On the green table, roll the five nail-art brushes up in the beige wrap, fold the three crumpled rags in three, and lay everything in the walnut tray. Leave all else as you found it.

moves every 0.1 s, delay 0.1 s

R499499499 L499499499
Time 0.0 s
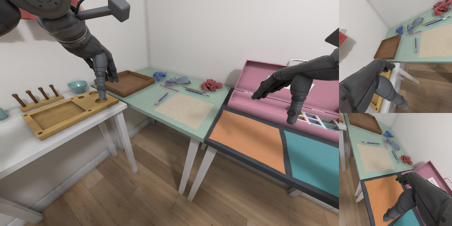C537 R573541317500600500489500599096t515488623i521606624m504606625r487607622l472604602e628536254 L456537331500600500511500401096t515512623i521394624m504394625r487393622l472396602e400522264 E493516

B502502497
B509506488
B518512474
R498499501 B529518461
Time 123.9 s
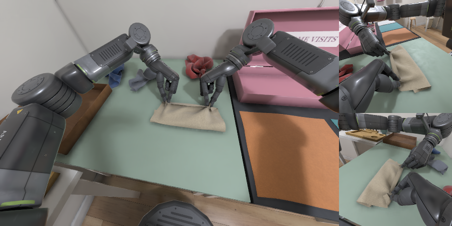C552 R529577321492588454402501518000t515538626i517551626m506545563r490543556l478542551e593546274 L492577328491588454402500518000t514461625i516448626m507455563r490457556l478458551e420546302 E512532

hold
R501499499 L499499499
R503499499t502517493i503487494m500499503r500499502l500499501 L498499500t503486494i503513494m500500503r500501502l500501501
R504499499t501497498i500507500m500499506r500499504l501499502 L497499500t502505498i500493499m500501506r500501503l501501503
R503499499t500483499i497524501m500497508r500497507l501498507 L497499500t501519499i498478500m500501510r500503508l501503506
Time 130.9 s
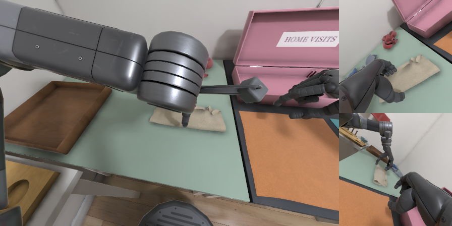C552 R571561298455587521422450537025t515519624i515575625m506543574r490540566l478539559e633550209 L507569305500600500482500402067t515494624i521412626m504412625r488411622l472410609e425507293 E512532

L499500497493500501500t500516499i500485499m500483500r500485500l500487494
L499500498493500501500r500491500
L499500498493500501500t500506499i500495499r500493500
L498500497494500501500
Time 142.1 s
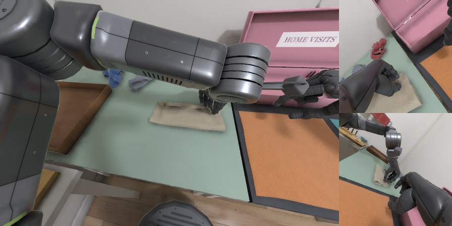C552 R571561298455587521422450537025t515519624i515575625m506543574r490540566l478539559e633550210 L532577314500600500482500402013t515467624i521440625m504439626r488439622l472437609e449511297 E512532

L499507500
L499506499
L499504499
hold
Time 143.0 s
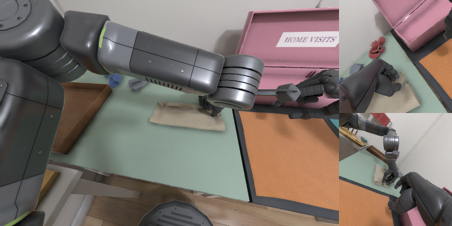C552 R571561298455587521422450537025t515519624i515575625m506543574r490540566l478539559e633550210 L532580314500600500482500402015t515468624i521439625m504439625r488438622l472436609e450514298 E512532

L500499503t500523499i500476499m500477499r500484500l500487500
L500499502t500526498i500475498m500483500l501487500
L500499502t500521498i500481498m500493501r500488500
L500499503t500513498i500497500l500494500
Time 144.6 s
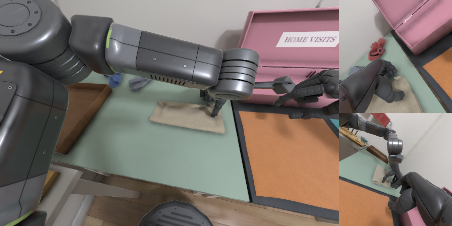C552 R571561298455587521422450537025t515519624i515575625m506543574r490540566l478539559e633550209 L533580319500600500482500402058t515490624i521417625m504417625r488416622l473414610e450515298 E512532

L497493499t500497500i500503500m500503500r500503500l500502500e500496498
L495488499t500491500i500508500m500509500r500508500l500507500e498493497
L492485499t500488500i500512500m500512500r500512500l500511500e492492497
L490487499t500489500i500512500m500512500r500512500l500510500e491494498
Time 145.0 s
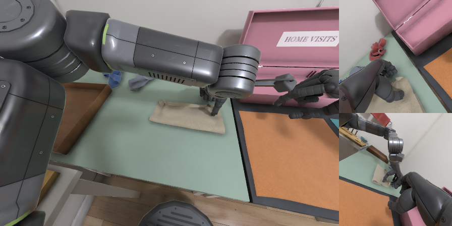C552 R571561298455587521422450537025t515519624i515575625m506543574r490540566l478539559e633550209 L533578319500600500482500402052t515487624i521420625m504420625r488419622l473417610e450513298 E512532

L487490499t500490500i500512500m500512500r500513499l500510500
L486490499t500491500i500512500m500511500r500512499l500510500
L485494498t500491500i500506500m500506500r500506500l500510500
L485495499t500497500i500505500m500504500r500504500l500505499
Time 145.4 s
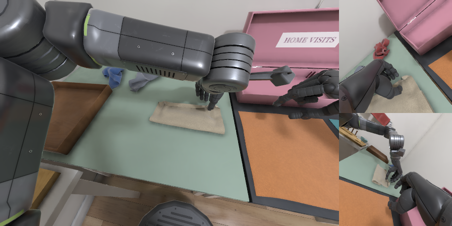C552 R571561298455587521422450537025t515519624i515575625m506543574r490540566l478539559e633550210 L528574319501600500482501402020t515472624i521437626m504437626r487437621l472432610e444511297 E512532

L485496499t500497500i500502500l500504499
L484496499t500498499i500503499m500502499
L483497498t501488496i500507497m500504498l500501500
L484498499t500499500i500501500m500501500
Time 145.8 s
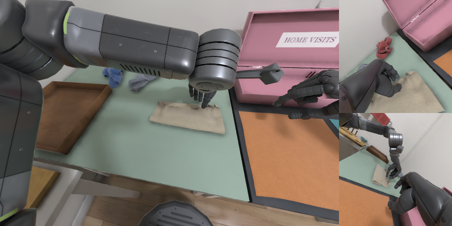C552 R571561298455587521422450537025t515519624i515575625m506543574r490540566l478539559e633550210 L522573319501600500482501402012t515468624i521441625m504440625r487439621l472437609e438511297 E512532

L484499499t500493498i500503499m500502499
L484501499t501488496i499506498m500503499
L484502498t499503502i500497501m500498501e487499498
L485504498t499507503m500497501
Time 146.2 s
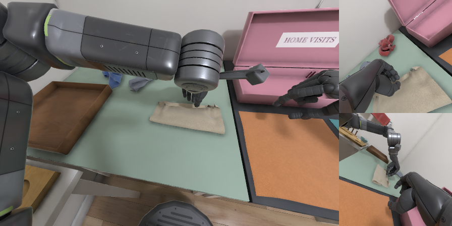C552 R571561298455587521422450537025t515519624i515575625m506543574r490540566l478539559e633550210 L516573319501600500482501402000t516457621i520446623m504443624r488439621l472437609e432511296 E512532

L487506499t499509503
L490509499
L494510500
L497509499
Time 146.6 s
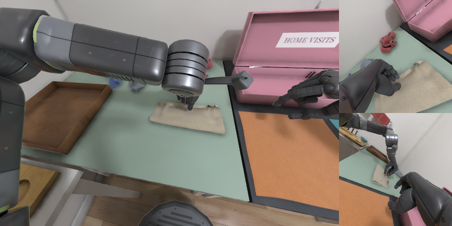C552 R571561298455587521422450537025t515519624i515575625m506543574r490540566l478539559e634550210 L512577319501600500482500402012t515466624i521440626m504440625r488439621l472437609e429512296 E512532

L499509499
L499508499
hold
L499501499
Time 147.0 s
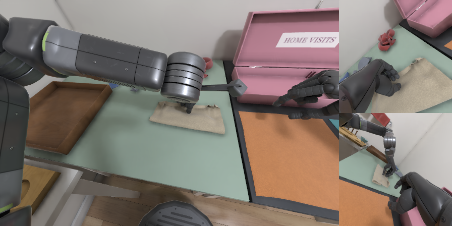C552 R571561298455587521422450537025t515519624i515575625m506543574r490540566l478539559e633550210 L512580318500600500482500402012t515467624i521440626m504440625r488439621l472437609e429514297 E512532

hold
hold
hold
hold
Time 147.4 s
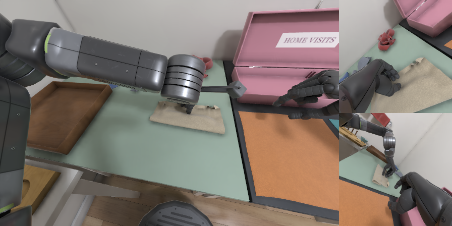C552 R571561298455587521422450537025t515519624i515575625m506543574r490540566l478539559e633550210 L512580318501600500482500402012t515466624i521440626m504440625r488439621l472437609e429514297 E512532

L499499501t501503500i500497500m500497500r500497500l500497500
L500499503t501510500i500490499m500492500r500492500l500492500
L500500504t501518499i500483499m500487500r500487500l500488500
L500500503t500524499i500480499m500484500r500485500l500487500
L500499503t500525498i500486500m500486500r500487500l501488500
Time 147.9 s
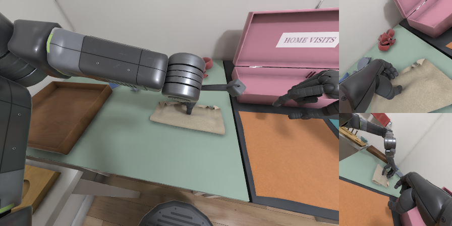C552 R571561298455587521422450537025t515519624i515575625m506543574r490540566l478539559e633550210 L512580320500600500482500402040t516481624i521424625m504428625r487427622l472425609e429515298 E512532

L500499503t500520499m500488501r500491500
L500499503t500512499i500499501m500495500r500495500l500495500
L500499503t500498501l500496500
L500499503t499491502
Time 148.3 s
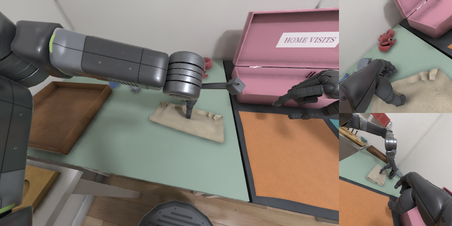C552 R571561298455587521422450537025t515519624i515575625m506543574r490540566l478539559e633550210 L512580321500600500482500402067t516499623i521418625m504417625r487418622l473416609e429515298 E512532

L499499503t499490501l500499500
L499499503
L499499503t500496500
L500499503
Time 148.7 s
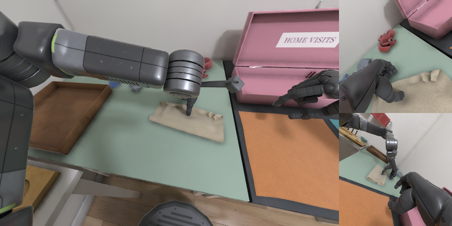C552 R571561298455587521422450537025t515519624i515575625m506543574r490540566l478539559e633550210 L513581323500600500482500402057t515490624i521418625m504417625r487418622l473415609e429516298 E512532

L500499503
L500499502
hold
hold
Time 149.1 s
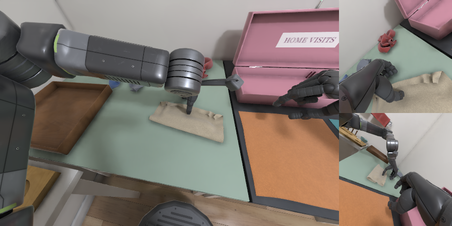C552 R571561298455587521422450537025t515519624i515575625m506543574r490540566l478539559e633550210 L513581324500600500482500402057t515489624i521418625m504417625r487418622l473415609e430516298 E512532

hold
L497493499t500494500i500506500m500505500r500506500l500506500e499494497
L495488499t500489500i500511500m500511500r500511500l500511500
L492485499t500488500i500512500m500512500r500512500l500512500
L489487499t500489500i500513500m500512500r500512500l500512500
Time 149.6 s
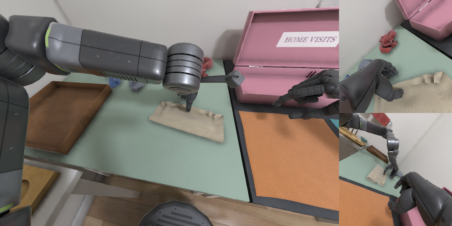C552 R571561298455587521422450537025t515519624i515575625m506543574r490540566l478539559e633550209 L511577324501600500482500402038t515480624i521428626m504427625r487427622l473425609e428513297 E512532

L486490499t500490500i500512500m500512500r500512500l500512500
L485491498t500490500i500506500m500510500r500505500l500505500
L485493498t500497500i500505500m500505500r500505500l500504500
L484494498t500496500m500502500l500502500
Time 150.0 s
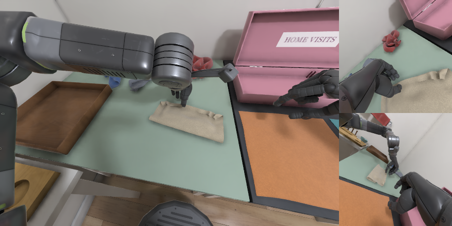C552 R571561298455587521422450537025t515519624i515575625m506543574r490540566l478539559e633550209 L506574323501600500482501402016t515469625i521438626m504439625r487437622l472435609e423512295 E512532

L484496499t500497499i500504499m500501500
L484496498t501488497i500507498m500504499
L484497498t500498500i500501500m500501500
L483498498t500501501i500497501
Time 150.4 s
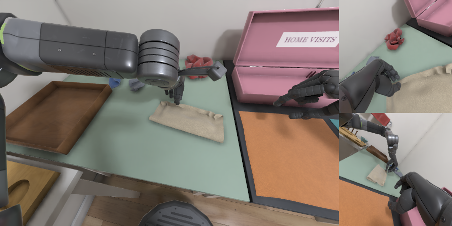C552 R571561298455587521422450537025t515519624i515575625m506543574r490540566l478539559e634550209 L500573323501600500482501402005t516462623i521444625m504441625r487439622l472437609e416513293 E512532

L483500498i500496501
L483501498m500499500e486500494
L484502498t500501500
L485503499
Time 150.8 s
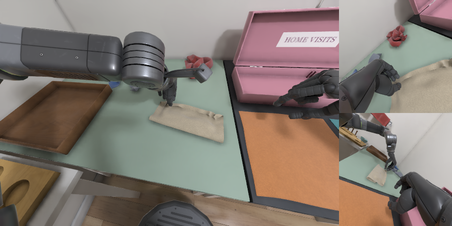C552 R571561298455587521422450537025t515519624i515575625m506543574r490540566l478539559e634550209 L494573322501600500482501402011t515466624i521440626m504440625r487439622l472437609e411513291 E512532

L487507499
L489510499
L493510499
L497509499
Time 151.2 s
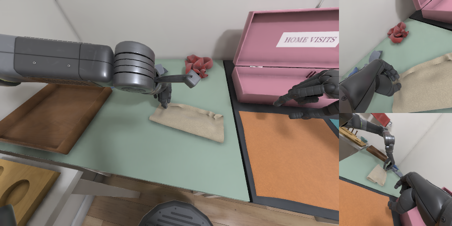C552 R571561298455587521422450537025t515519624i515575625m506543574r490540566l478539559e634550209 L490576322501600500482500402012t515466624i521440626m504440625r487439622l472437609e407515290 E512532

L499508499
L499508499
L499505499
hold
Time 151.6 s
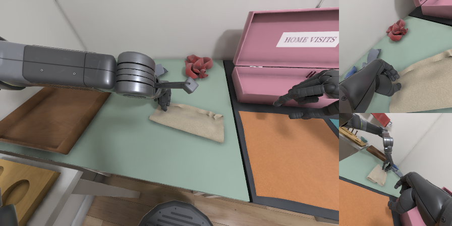C552 R571561298455587521422450537025t515519624i515575625m506543574r490540566l478539559e634550209 L490580322500600500482500402012t515466624i521440626m504440625r487439622l472437609e407517291 E512532

hold
hold
L500500501t500504500i500497500m500497500r500497500l500497500
L500500503t500511500i500492500m500492500r500492500l500492500
L500500504t500518500i500486500m500487500r500489500l500489500
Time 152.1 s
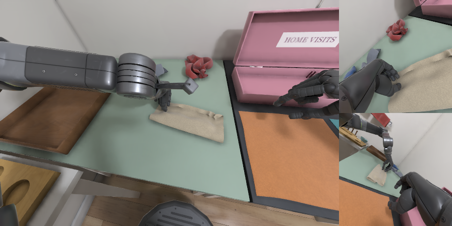C552 R571561298455587521422450537025t515519624i515575625m506543574r490540566l478539559e634550210 L490580323500600500482500402017t515469624i521437625m504437625r487436622l472434609e407518291 E512532

L500499503t500524499i500480499m500483500r500488500l500485500
L500499503t500525498i500478498m500485500r500485500l501487500
L500499503t500520498i500487499m500489500
L499499503t500508499i500498500m500496500l500495500
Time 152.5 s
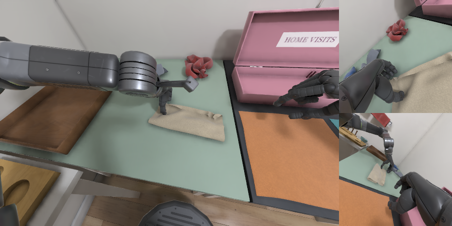C552 R571561298455587521422450537025t515519624i515575625m506543574r490540566l478539559e634550209 L491580324500600500482500402065t515496623i521414624m504418625r487419622l473418609e408518292 E512532

L499499503t500495501i500504501
L499499503t500491502
L500499503t500492502
L500499503
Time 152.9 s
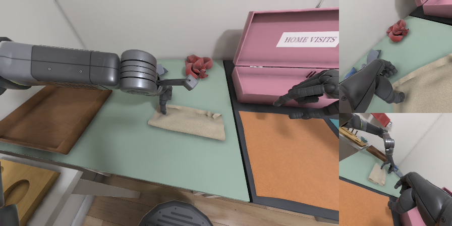C552 R571561298455587521422450537025t515519624i515575625m506543574r490540566l478539559e634550209 L491580326500600500482500402059t515492624i521418625m504417625r487417622l472415610e408518292 E512532

L500499504t500498500
L500499504
L500499503
hold
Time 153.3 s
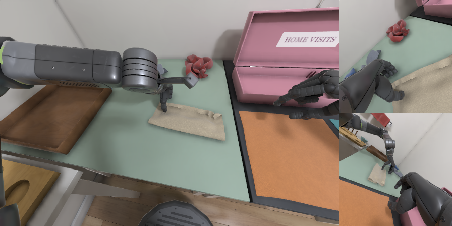C552 R571561298455587521422450537025t515519624i515575625m506543574r490540566l478539559e634550209 L491580327500600500482500402057t515489624i521418625m504418625r487417622l472415610e408519292 E512532

hold
hold
L497489500500506500500
L494480500500512500500e485495490
L490475500500516500500
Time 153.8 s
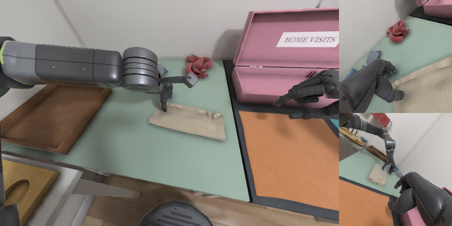C552 R571561298455587521422450537025t515519624i515575625m506543574r490540566l478539559e633550209 L491578328500600500477500403057t515489624i521418625m504418625r487417622l472415610e405518290 E512532

L487477499500516500500
L484479499500516500500
L481481499500516499500
L478484499500516499500
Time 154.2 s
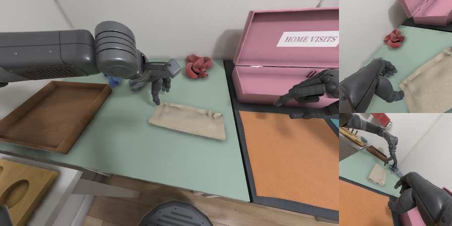C552 R571561298455587521422450537025t515519624i515575625m506543574r490540566l478539559e634550209 L486569327500600500457500410057t515489624i521418625m504418625r487417622l472415610e396519285 E512532

L478487499500515500500
L485492498500510500500
hold
hold
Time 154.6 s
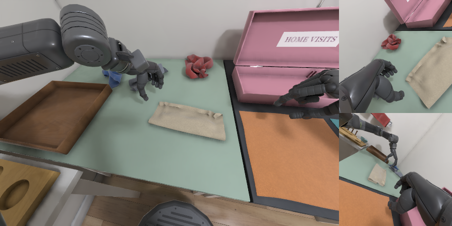C552 R571561298455587521422450537025t515519624i515575625m506543574r490540566l478539559e634550209 L479565327501600500442500418057t515489624i521418625m504418625r487417622l472415610e390522281 E512532

hold
hold
L509499495500498500500t500497500i500503500m500503500r500503500l500502500e509492504
L520499491500496500500t500491500i500508500m500508500r500508500l500507500
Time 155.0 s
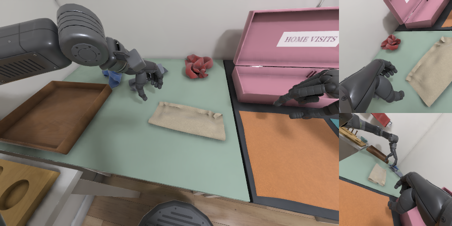C552 R571561298455587521422450537025t515519624i515575625m506543574r490540566l478539559e634550209 L479565327501600500442500418056t515489624i521418625m504418625r487417622l472415610e390521281 E512532

L527499487501496500500t500488500i500512500m500512500r500512500l500511500
L527500487500496500500t500489500i500512500m500512500r500512500l500510500
L526501487500496500500t500490500i500511500m500512500r500512500l500510500
L526501488500495500500t500490500i500511500m500511500l500511500
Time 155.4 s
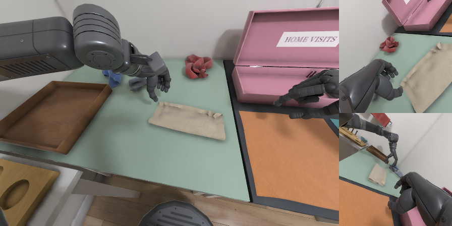C552 R571561298455587521422450537025t515519624i515575625m506543574r490540566l478539559e634550209 L488565323501600500446500416034t515478624i521429625m504429625r487429622l472426610e397517285 E512532

L526501488500495500500t500491500i500504500m500505500r500506500l500505500e528486510
L527501488500495500500t500496500i500504500m500504500r500504500l500505499
L526502488500495500500i500499500m500501500
L526503488500496500500t501493498i500506499m500503499
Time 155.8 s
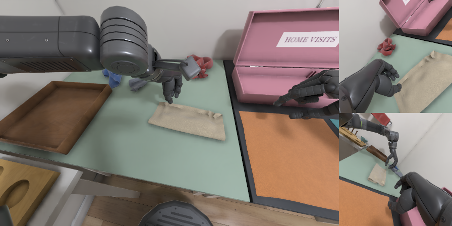C552 R571561298455587521422450537025t515519624i515575625m506543574r490540566l478539559e634550209 L499566319500600500452500412015t515468624i521438625m504438625r487438622l472435609e407512289 E512532

L526503489500496500500t500498500i500501500m500501500
L526503489500496500500t500492498i500504499m500502499
L526504489501495500500t499502501i500499501m500499501
L525504489501495500500e533492504
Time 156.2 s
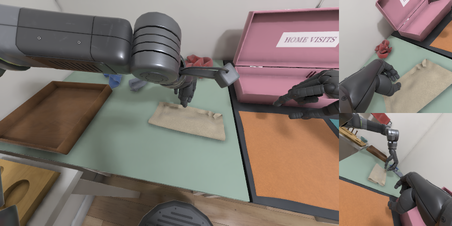C552 R571561298455587521422450538025t515519624i515575625m506543574r490540566l478539559e634550209 L511568314500600500458500409007t515463623i521441625m504441625r487439622l472437609e423509293 E512532

L526505489500495499500e534493503
L525506489500495499500
L525507489500496500500
L525508489500496500500
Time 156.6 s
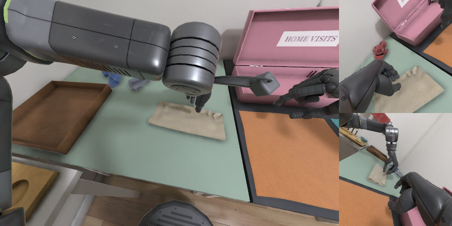C552 R571561298455587521422450537025t515519624i515575625m506543574r490540566l478539559e633550209 L520570311500600500464500407011t515466624i521440626m504440626r487439622l472437609e432506294 E512532

L523511490500496500500
L519514492500496499500
L511511494500497500500
L504504497
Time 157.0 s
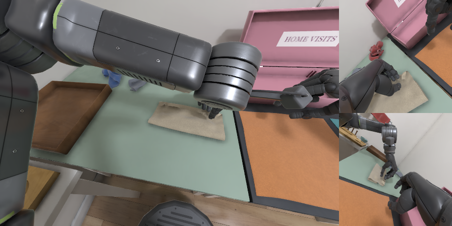C552 R571561298455587521422450537025t515519624i515575625m506543574r490540566l478539559e633550209 L529575307500600500469500405012t515466624i521440626m504440626r487439622l472437609e444507295 E512532

hold
hold
L499502500
L499507500
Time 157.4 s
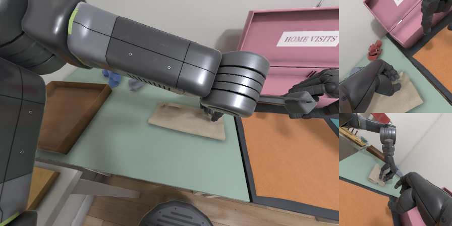C552 R571561298455587521422450537025t515519624i515575625m506543574r490540566l478539559e633550210 L531576306500600500470500405012t515466624i521440626m504440626r487439622l472437609e447508295 E512532

L499510500e502503502
L499510499
hold
hold
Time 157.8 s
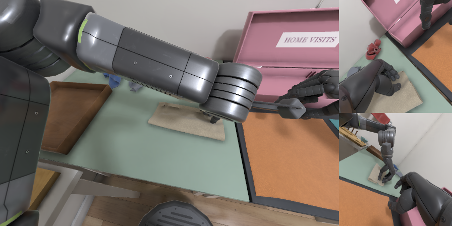C552 R571561298455587521422450537025t515519624i515575625m506543574r490540566l478539559e633550210 L531580307500600500470500405011t515466624i521440626m504440626r487439622l472437609e447509296 E512532

hold
L499501501t500502500i500497500m500498500r500498500l501499500
L500501503t500509500i500491500m500492500r500493500l501493500
L500501505t501516499i500483499m500484499r500487500l500488501
L500500505t501523499i500476499m500478499r500486500l500487500
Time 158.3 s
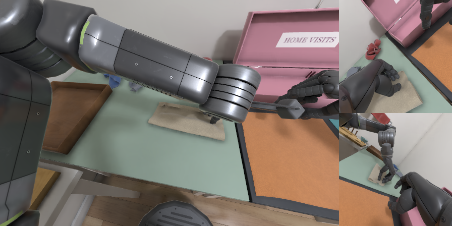C552 R571561298455587521422450537025t515519624i515575625m506543574r490540566l478539559e633550210 L531580308500600500470500405016t515469624i521439625m504438625r487437622l473435609e447510296 E512532

L500500505t501525498i500475498m500477498r500488500l500488500
L501500504t500522498i500480498m500482498r500491500l500492500
L501500504t500515498i500489499m500491499l500495500
L501499504t500491501i500507502m500502501r500500499l500499500
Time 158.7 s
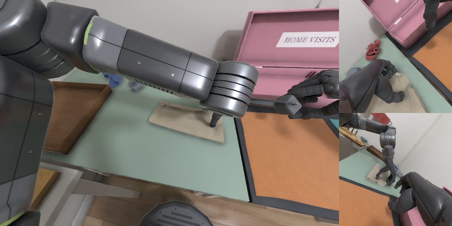C552 R571561298455587521422450537025t515519624i515575625m506543574r490540566l478539559e633550210 L531581310500600500470500405067t516494623i521411623m504412623r487421622l472419609e448510296 E512532

L500498505t501469499i500520501m500512501r500502500l500501500
L500498504t500495502i500509502m500505502r500499500l500498500
L500499503t500502501m500505501l500498500
Lt499510501
